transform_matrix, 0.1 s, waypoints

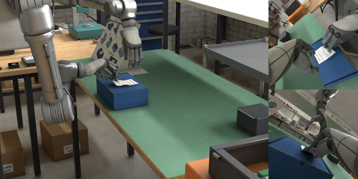R 450 129 894, 71 4 -70, 70 -5 71, 0, tips 18 47 133, 25 56 135, 6 60 134, -11 51 129. L 530 157 950, -2 25 -97, -5 97 26, 50, tips 13 -18 134, 25 -84 135, 6 -84 135, -12 -85 132. Base. Camera -109 -1514 1477, 35 87 -35, 93 -37 -2
right matrix: 0.006 0.705 0.709 0.450 0.998 -0.052 0.043 0.129 0.067 0.708 -0.703 0.894; gripper: 0.000; thumb: 0.018 0.047 0.133; index: 0.025 0.056 0.135; middle: 0.006 0.060 0.134; ring: -0.011 0.051 0.129
left matrix: -0.999 -0.046 -0.017 0.530 -0.049 0.966 0.255 0.157 0.005 0.255 -0.967 0.950; gripper: 0.050; thumb: 0.013 -0.018 0.134; index: 0.025 -0.084 0.135; middle: 0.006 -0.084 0.135; ring: -0.012 -0.085 0.132
base: 0.000 0.000 0.000

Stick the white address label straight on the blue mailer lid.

right matrix: 0.006 0.703 0.711 0.451 0.998 -0.054 0.045 0.127 0.070 0.709 -0.701 0.893; thumb: 0.011 0.071 0.122; index: 0.020 0.037 0.126; middle: 0.006 0.050 0.130; ring: -0.011 0.050 0.129
left matrix: -0.999 -0.046 -0.017 0.530 -0.049 0.966 0.255 0.157 0.005 0.255 -0.967 0.949; gripper: 0.049; ring: -0.012 -0.085 0.131
